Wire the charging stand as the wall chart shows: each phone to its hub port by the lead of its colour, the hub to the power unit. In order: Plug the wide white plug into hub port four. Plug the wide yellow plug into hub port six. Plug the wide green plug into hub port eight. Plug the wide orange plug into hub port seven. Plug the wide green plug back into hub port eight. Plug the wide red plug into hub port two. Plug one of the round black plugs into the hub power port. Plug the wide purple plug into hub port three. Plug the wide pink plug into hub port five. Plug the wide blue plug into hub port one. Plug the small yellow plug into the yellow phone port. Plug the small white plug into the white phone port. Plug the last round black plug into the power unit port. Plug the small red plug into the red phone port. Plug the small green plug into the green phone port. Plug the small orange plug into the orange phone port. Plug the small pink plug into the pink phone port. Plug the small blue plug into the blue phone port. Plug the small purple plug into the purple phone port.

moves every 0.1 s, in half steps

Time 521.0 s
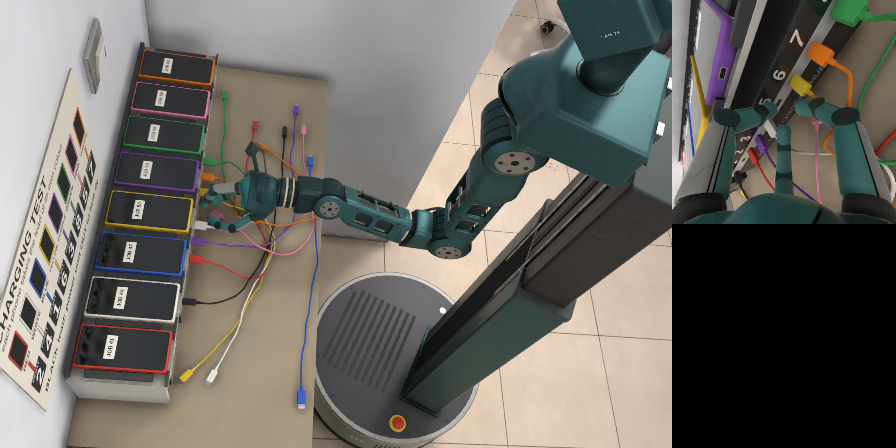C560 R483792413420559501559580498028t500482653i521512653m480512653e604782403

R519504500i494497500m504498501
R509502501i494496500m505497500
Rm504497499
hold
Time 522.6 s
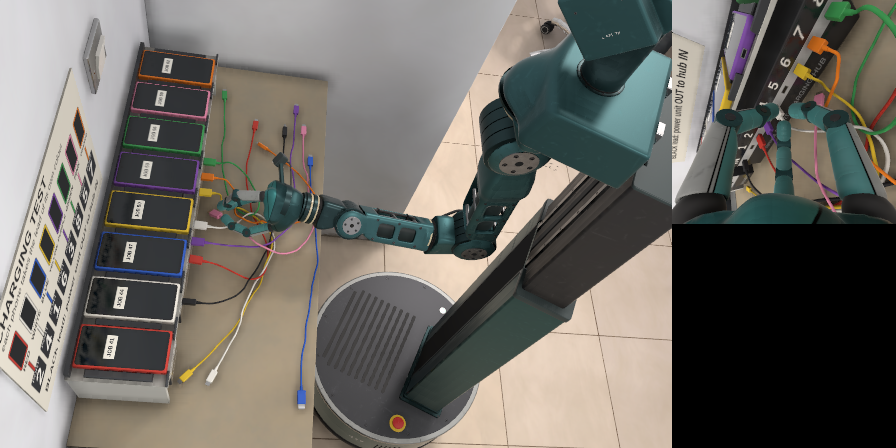C560 R490788409410543509543590496015t500484652i513508652m486508652e616781403

R515504488497522498500
R518504488497522493500
R523500486496522488500
R527498484495520482500
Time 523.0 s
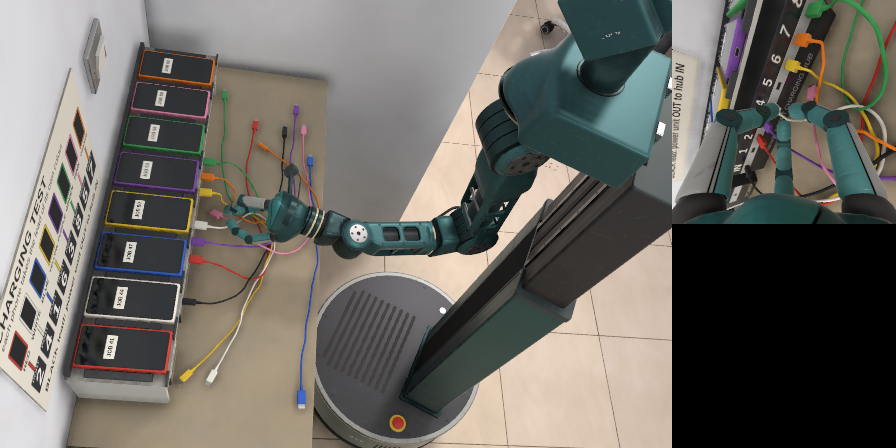C560 R494788407415547522545588486015t500484652i514508652m486508652e616781407

R529498485495518478500
R528498487496514476500
R521510490497508482500
R512520493498504489500
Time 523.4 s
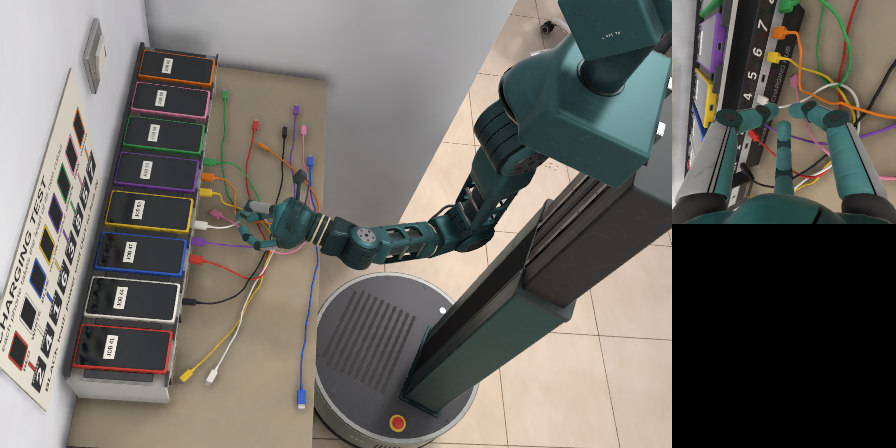C560 R500789404425560529556580478015t500484652i514508652m486508652e613782408

R504516498
hold
hold
hold
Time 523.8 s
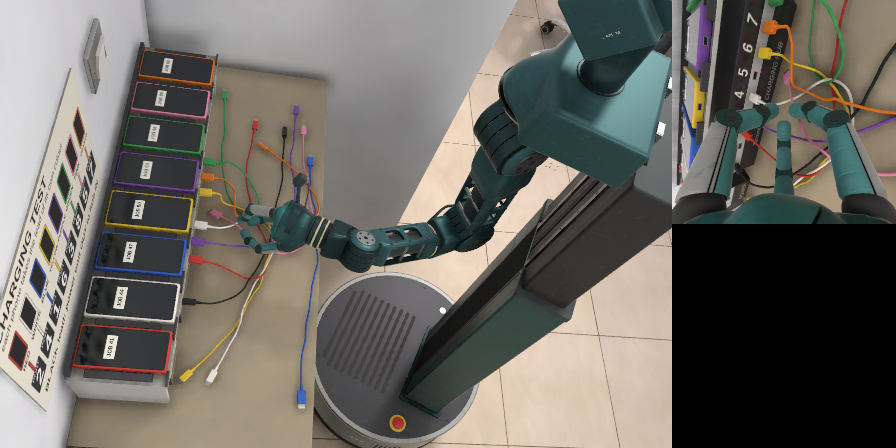C560 R501791403427561529557579477015t500484652i514508652m486508652e613782408

R495510504
R491522506
R490526505
R491524503
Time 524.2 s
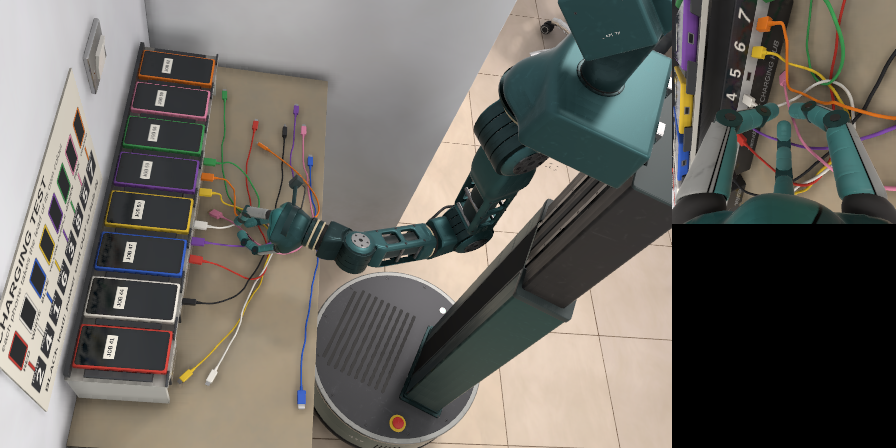C560 R499795405427561529557579478015t500484652i514508652m486508652e613782407

R493520503
R499516502
R500510500
hold
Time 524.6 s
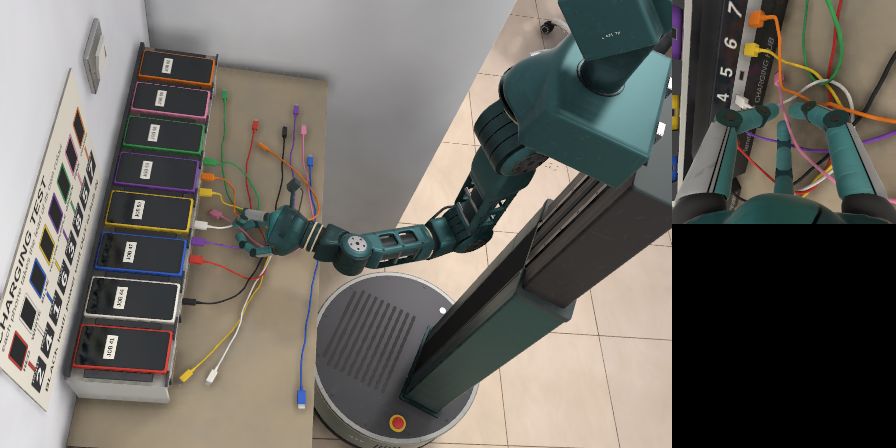C560 R498798405427561529557579478015t500484652i514508652m486508652e613782407

R500500500
hold
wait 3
R502502501
hold
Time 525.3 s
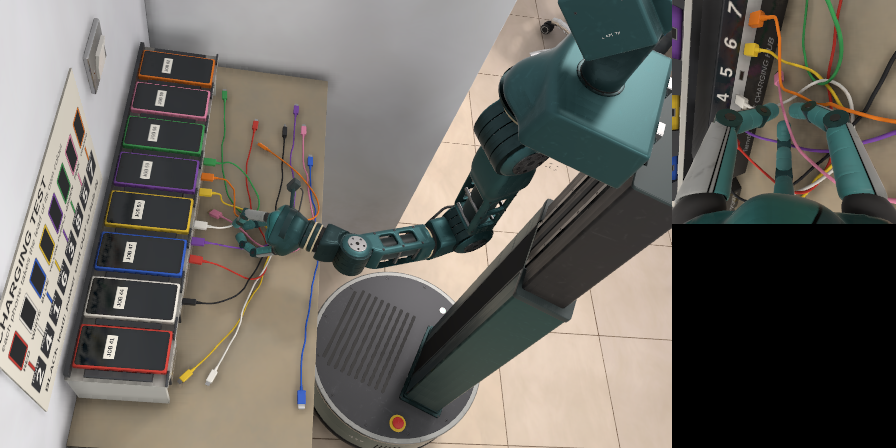C560 R499798405427561529557579477015t500484652i514508652m486508652e613782407

hold
hold
Rt500505500i496498500m504498500
hold
R498502499i496498500m504498500
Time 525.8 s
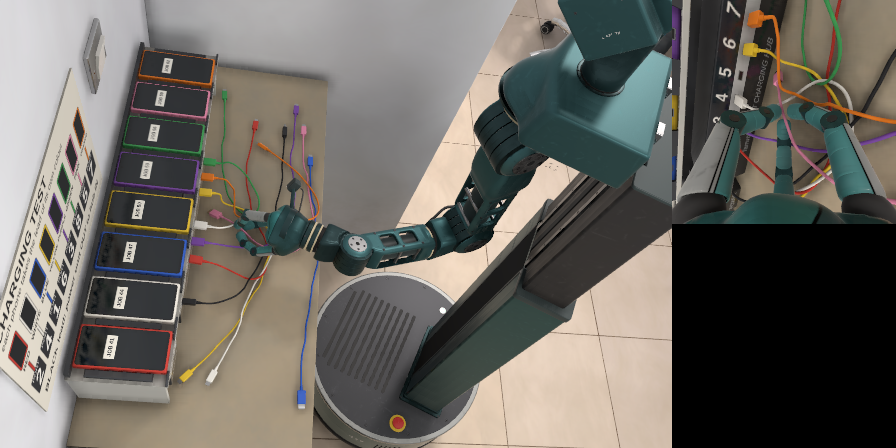C560 R499799405427561529557579478008t500488652i511506652m489506652e613782407

Rt500505500i496497500m504497500
Ri496498500m504497500
Rt500505500i496497500m505497500
Rt500506500i495497500m505497500
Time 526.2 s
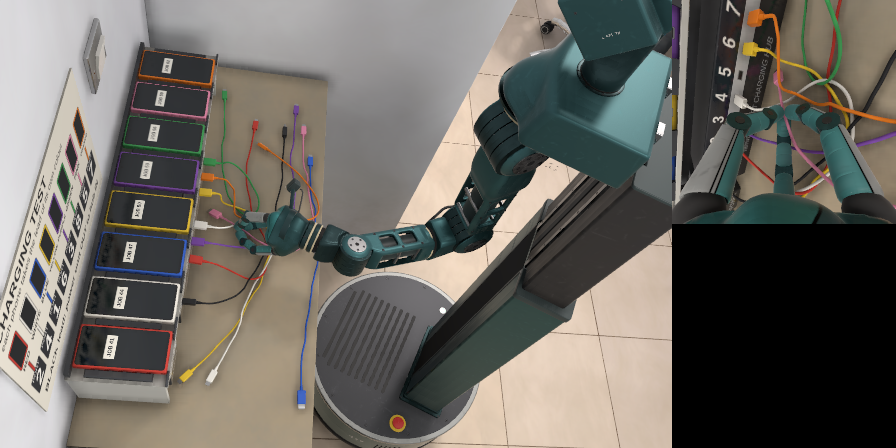C560 R499799405427561529557579478002t500491653i509505654m492505654e613782407

Rt500506499i494497499m506497499
R504496498t500507499i493496499m507496499
R508490495t500506497i493496497m506497497
R511484490t500510495i488493493m511494493
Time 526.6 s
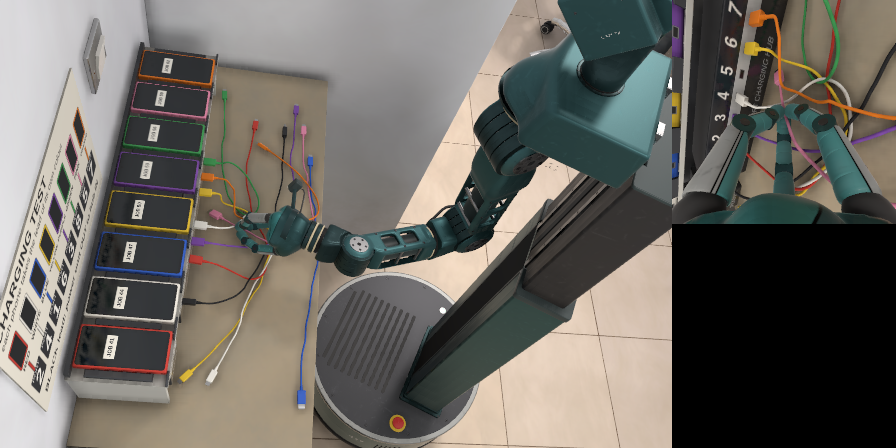C560 R500797404427561529557579477001t500492655i509505655m493504655e613782408

R515476488t500514493i483490490m516491490
R518470488t500515493i482490490m517490490
R518468488i482490490
R510480492
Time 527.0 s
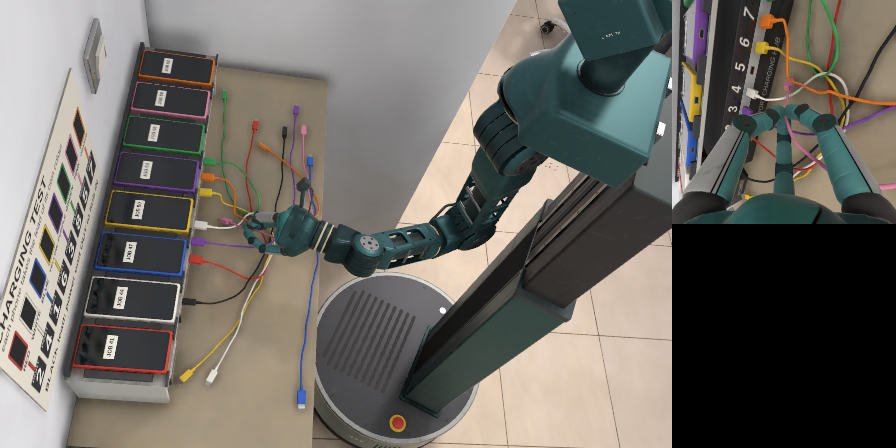C560 R503791401426561529557579478000t500493655i508505655m493504655e614781409

R502492497
hold
R500500500
hold
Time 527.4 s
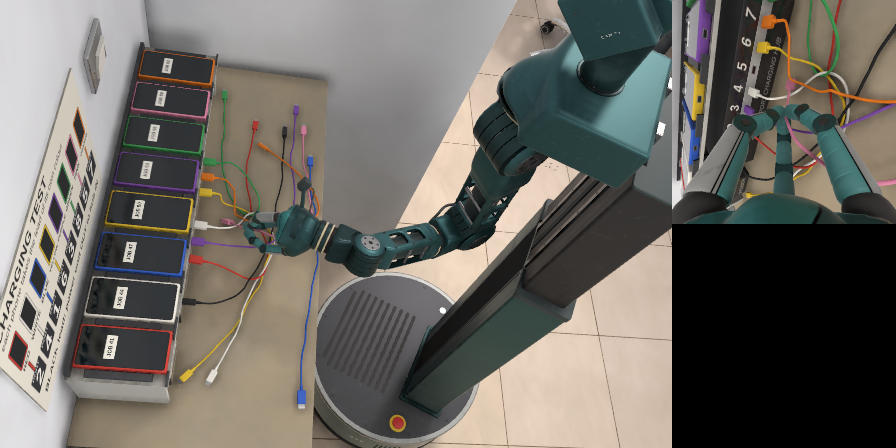C560 R503791401427561529557579478000t500493655i508505655m493504655e614781409

hold
R499482497501498498500
R500466493501494498500
R503456488500488500500
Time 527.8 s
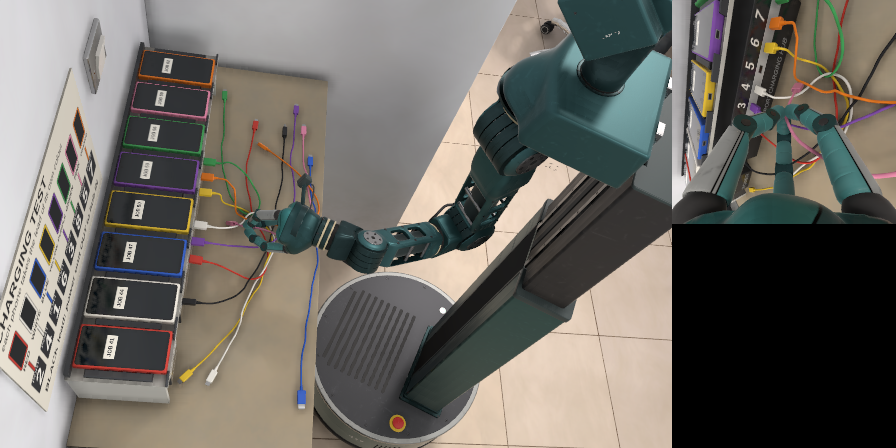C560 R503786400426562527558579480000t500493655i508505655m493504655e614781409

R508452484500484500500
R511450476500480500500
R510450466497476501500
R509458449492478505500
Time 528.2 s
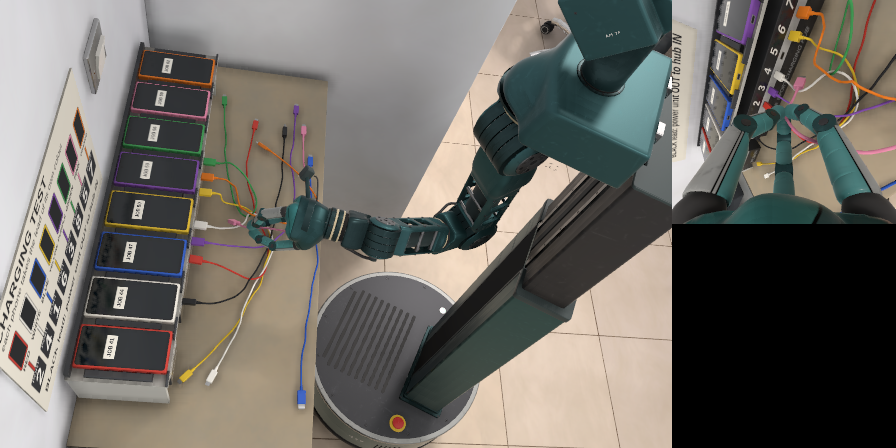C560 R505776394423562515561579488000t500493655i508505655m493504655e615781409

R504466434486482510500
R492480428484478518500
R478490431483472522500
R471500441488468523500
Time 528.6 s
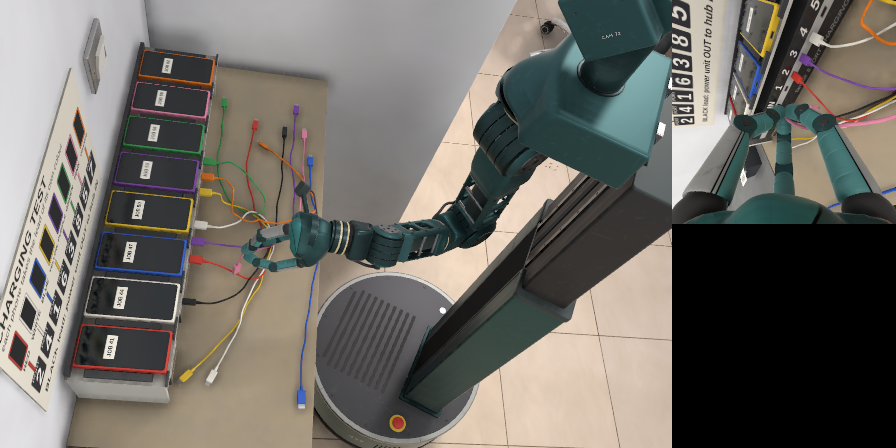C560 R502772378414551494552585489000t500494655i508505655m493504655e614781410

R471502453490466522500
R477508459493464519500
R484510461494462517500
R493510467495464516500
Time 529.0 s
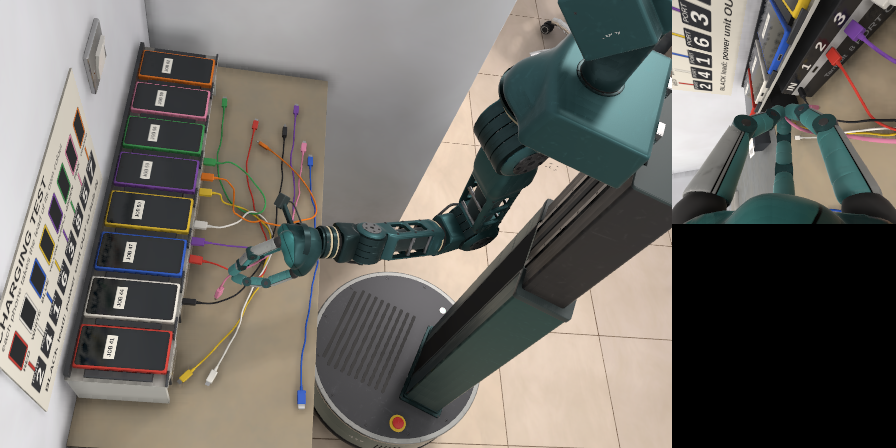C560 R498773369413539469542591496000t500494655i508505655m493504655e616781409

R501510472497464512500
R512510477498460511500
R523512479497458508500
R534516481500458504500
